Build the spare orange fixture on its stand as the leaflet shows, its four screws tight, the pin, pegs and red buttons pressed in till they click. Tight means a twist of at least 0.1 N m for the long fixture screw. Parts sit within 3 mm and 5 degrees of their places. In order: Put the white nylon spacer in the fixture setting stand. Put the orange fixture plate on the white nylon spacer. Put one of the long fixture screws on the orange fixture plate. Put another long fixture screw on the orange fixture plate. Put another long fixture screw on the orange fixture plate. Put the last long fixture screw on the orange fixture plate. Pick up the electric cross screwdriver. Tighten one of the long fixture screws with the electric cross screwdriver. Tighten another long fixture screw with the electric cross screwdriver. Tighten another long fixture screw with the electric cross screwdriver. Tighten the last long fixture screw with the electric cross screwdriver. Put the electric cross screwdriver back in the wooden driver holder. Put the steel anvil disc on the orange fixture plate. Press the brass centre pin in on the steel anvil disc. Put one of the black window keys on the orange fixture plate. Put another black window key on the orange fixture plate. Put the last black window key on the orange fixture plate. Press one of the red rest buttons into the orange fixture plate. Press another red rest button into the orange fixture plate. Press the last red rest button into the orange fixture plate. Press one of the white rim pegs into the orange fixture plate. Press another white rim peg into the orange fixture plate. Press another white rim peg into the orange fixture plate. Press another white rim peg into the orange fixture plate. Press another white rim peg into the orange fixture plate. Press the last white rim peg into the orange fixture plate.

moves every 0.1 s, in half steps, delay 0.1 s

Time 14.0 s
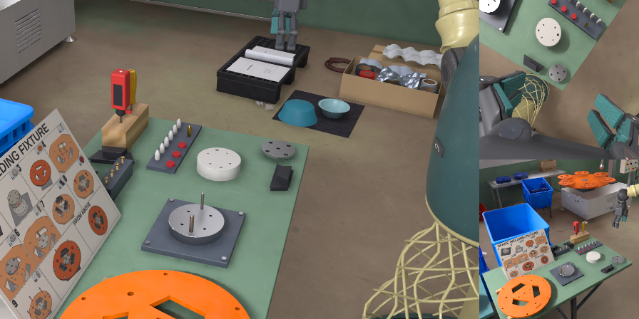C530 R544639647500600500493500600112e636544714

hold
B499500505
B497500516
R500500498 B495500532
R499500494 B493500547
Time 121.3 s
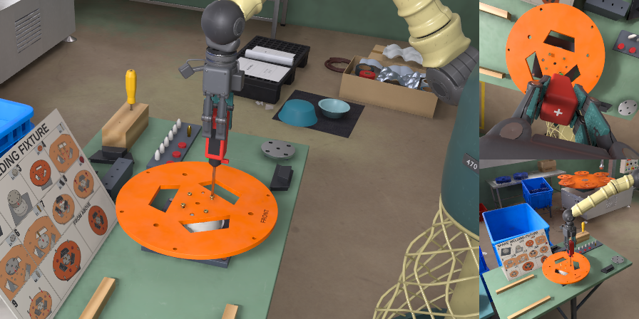C530 R506656552502600499521500598042e572546637

hold
hold
R502516500
hold
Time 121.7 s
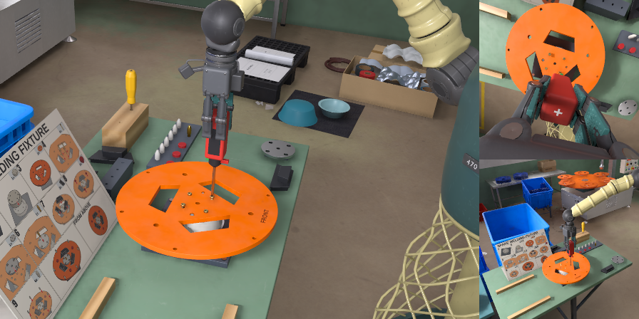C530 R506656552502600499521500598042e572546637

hold
hold
hold
hold
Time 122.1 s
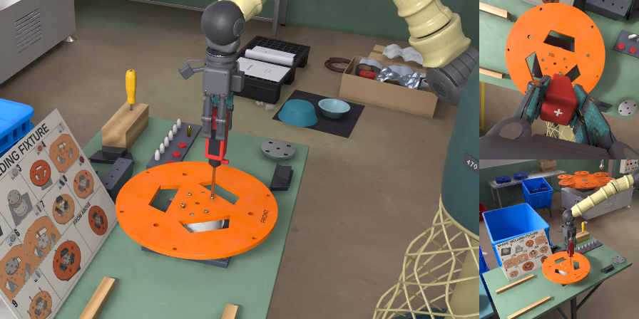C530 R506656552502600499521500598042e572546637

hold
R502514500
R502516500
hold
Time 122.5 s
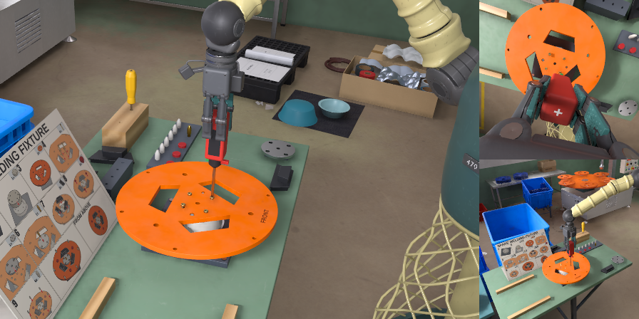C530 R506656552502600499521500598042e572546637

hold
hold
hold
R502516500
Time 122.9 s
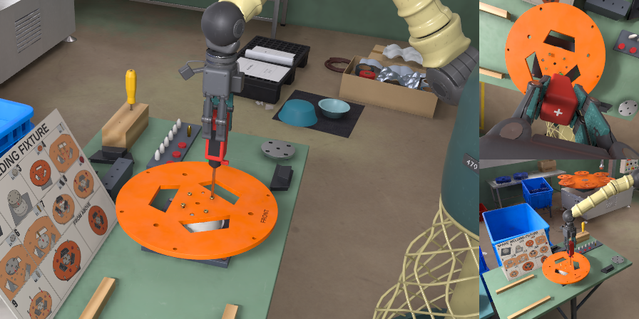C530 R506656552502600499521500598042e572546637

hold
hold
hold
hold
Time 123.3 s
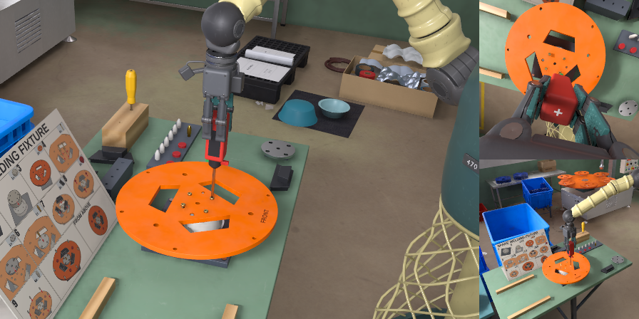C530 R506657552502600499521500598042e572546637

R502516500
hold
hold
hold
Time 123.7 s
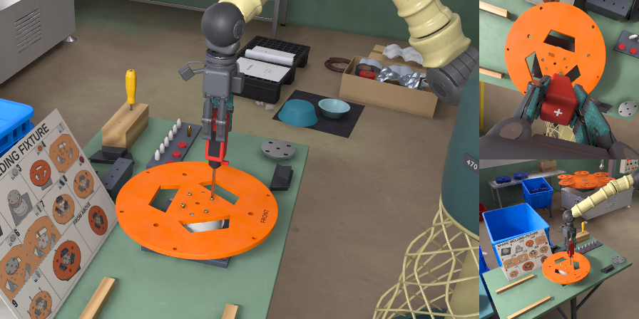C530 R506657552502600499520500598042e572546637

hold
R502516500
hold
hold
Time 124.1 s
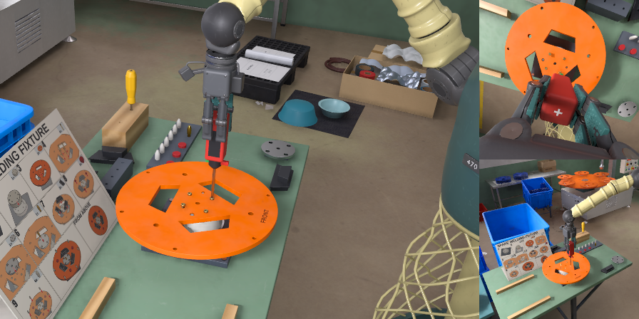C530 R506657552502600499519500598042e572546637

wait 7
R502518500
hold
hold
R500506500
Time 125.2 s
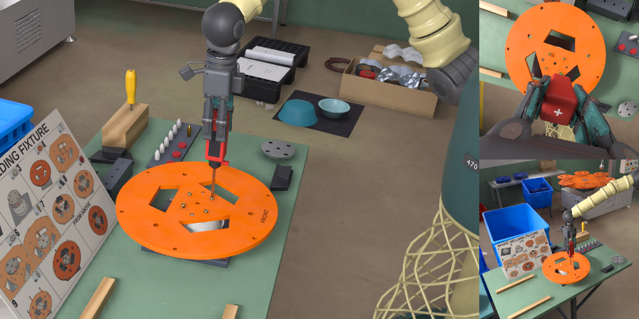C530 R506657552502600499520500598042e572546637

R502494500
R502480500
R502468498
R492466492
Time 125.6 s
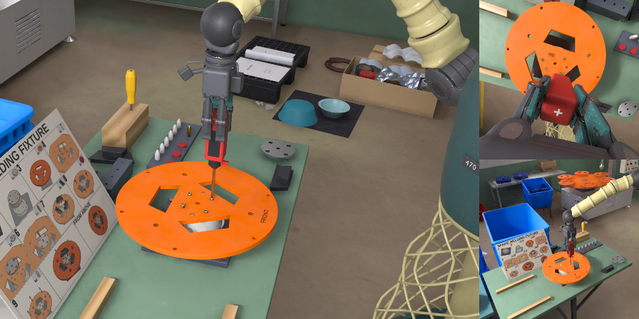C530 R505657552502600499520500598042e572546637

R480464482
R463468471e483510479
R454496467e471524470
R450504470
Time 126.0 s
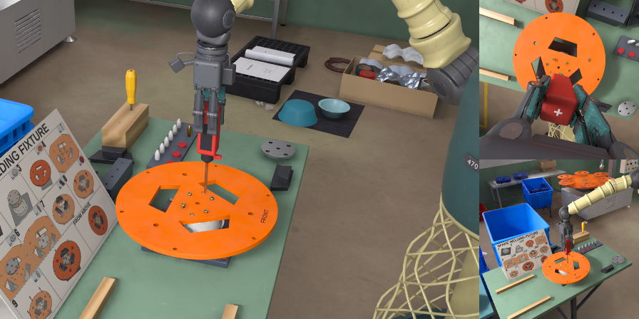C530 R500651547503600499521501598042e570547634

R460500476
R476496483
R485498487
R488502490
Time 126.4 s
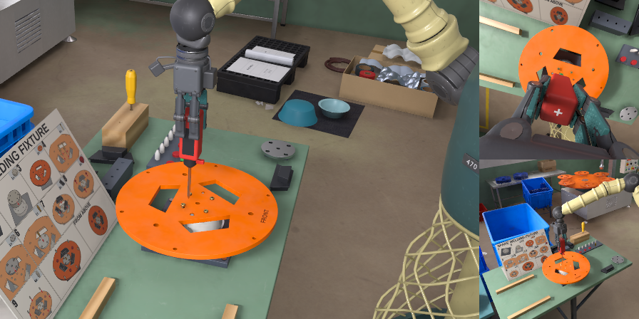C530 R491652542503600499521500598042e565552628

R490504494
R498502498
hold
hold
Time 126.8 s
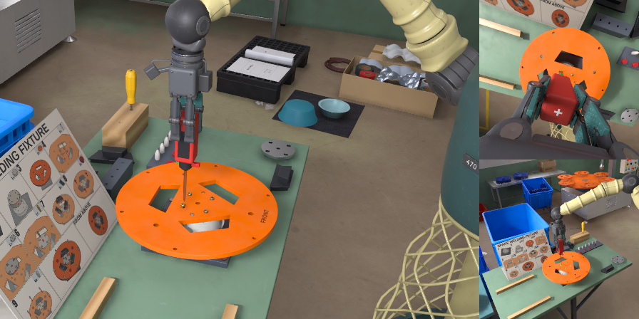C530 R490653541503600499521500598042e564553626

R500498500
hold
hold
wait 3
R502500500
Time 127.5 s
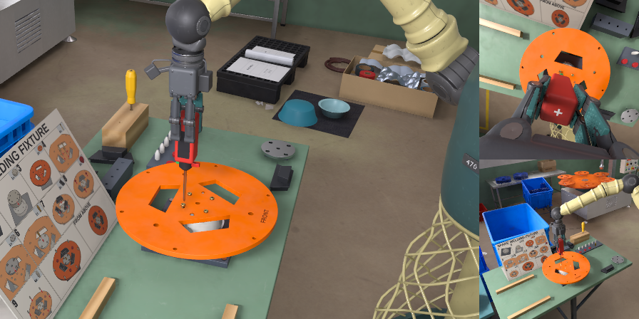C530 R490653541503600499521501598042e564553626

R502508498500498500500
R502512498
R502514498
R502512500
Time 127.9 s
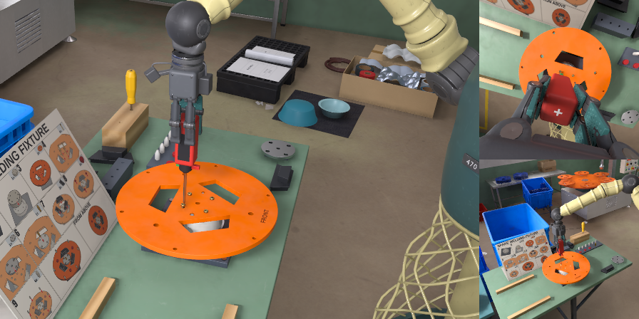C530 R490655541503600499520501598042e563553625

R502514500
R500516500
hold
R502518502500500498500
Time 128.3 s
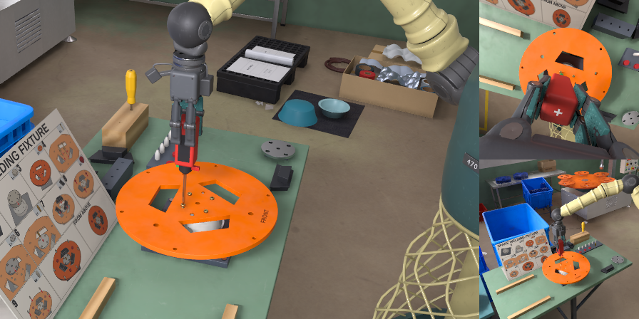C530 R490655541502600498520501598042e564553625

hold
hold
R500516498
hold
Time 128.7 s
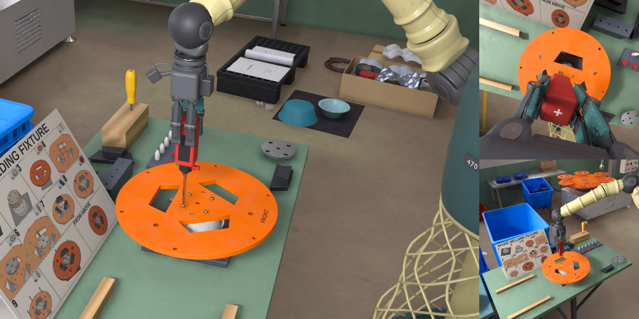C530 R490655541502600499520500598042e564553625

R500516500
hold
hold
R500516498
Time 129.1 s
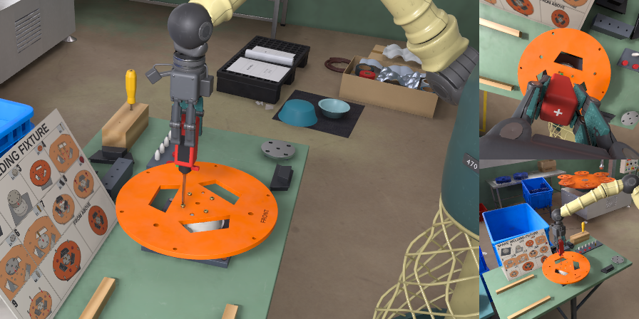C530 R490656541502600500520500598042e564553624

R500516502
hold
hold
R501516496
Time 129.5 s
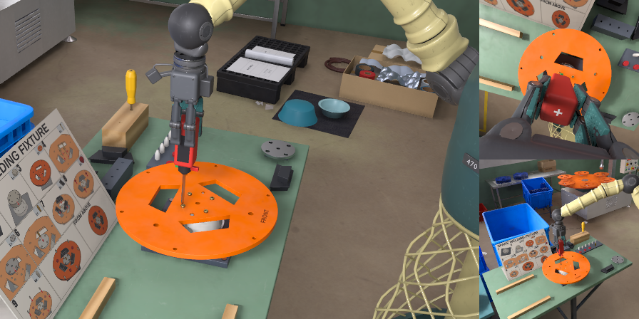C530 R490656541501600499520501598042e564553625

R500518498
hold
hold
hold
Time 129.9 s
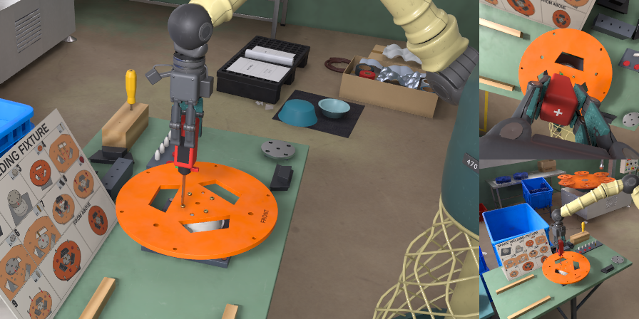C530 R490656541501600499520501598042e564553625

hold
hold
hold
R502516500
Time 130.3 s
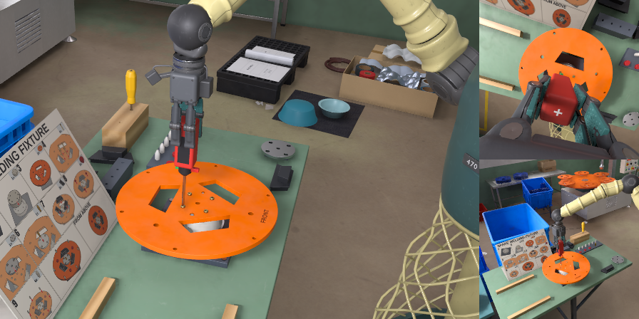C530 R490656541501600498520501598042e564553625

hold
R500518500
hold
R502514498
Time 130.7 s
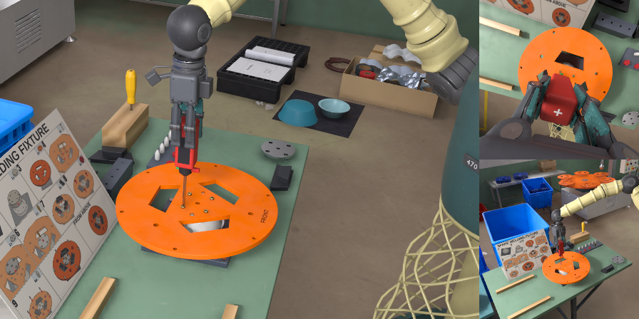C530 R490656541502600499520501598042e563554625

hold
hold
R502514500
R502516500
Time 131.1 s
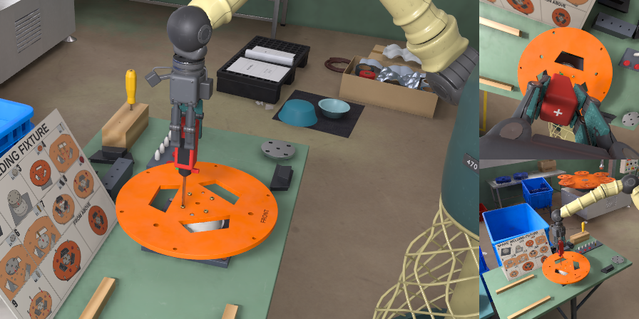C530 R490657541502600499520500598042e563554624

R502518500
hold
hold
hold
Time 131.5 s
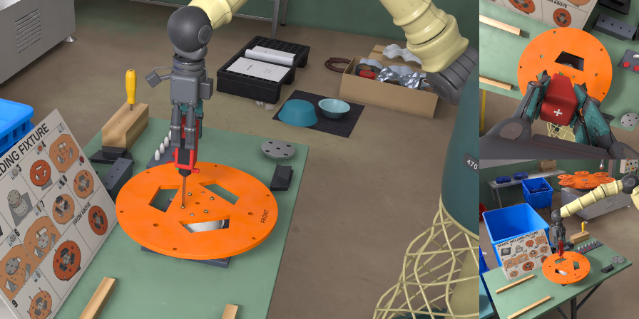C530 R490657541502600499518500598042e563554624

hold
R500506500
R500494500
R500480500
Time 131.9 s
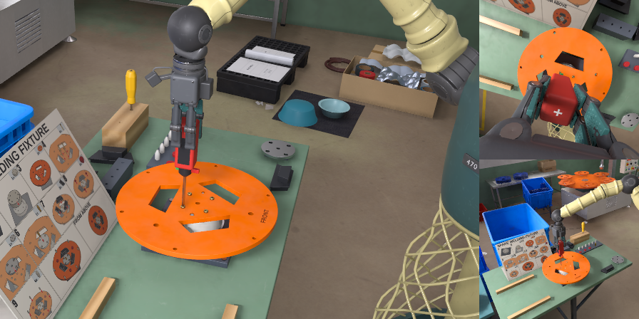C530 R490657541502600499518501598042e563554625

R500468502
R497466513
R488464529
R473464561e502498536
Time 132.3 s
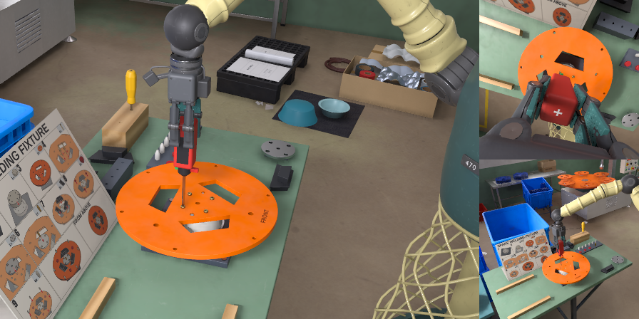C530 R489657542504600498519502598042e563554626

R460470589e500502547
R449498603e490516564
R437504614e488520568
R438500618e490524568
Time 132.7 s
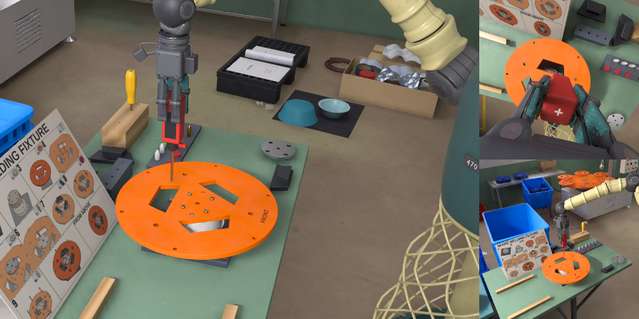C530 R481652559503600498520501598042e563555638

R442494617e491524563
R442492617e491524559
R440496618e490526556
R440498618e489530552
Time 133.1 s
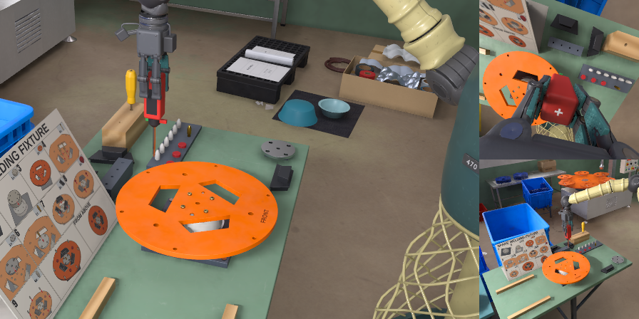C530 R467651585503600498520502598042e561560652

R440496618e490532545
R442494615e489534541
R441494613e485536536
R444498609e484536530
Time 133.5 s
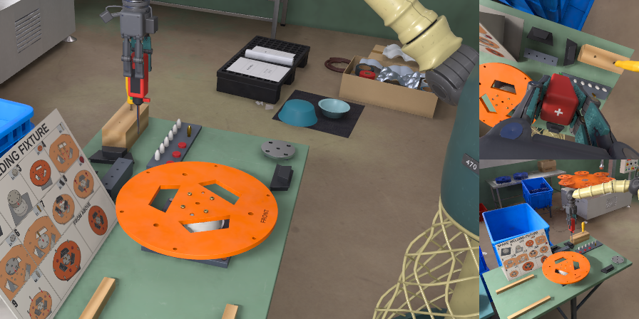C530 R452651615503600498520502598042e558567663

R448502600e482536522
R457504585502500502500e483532516
R464506569e484530512
R473510553
